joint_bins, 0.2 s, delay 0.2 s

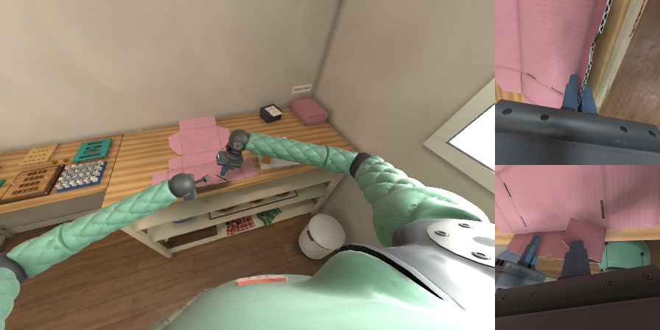R joints 48 40 -67 116 69 -74 68, 639 -32 83, 1 42 -91, -2 -91 -42, 0. L joints 41 44 -73 126 23 -85 -16, 624 121 29, 50 -1 -87, -87 2 -50, 3. Torso joints 806. Base. Head -15 49. Camera 138 -20 711, 63 -17 -76, -26 -97 0

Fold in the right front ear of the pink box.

132 134 122 142 103 117 142 0 128 128 128 128 128 128 128 0 128 128 128 128 128 128
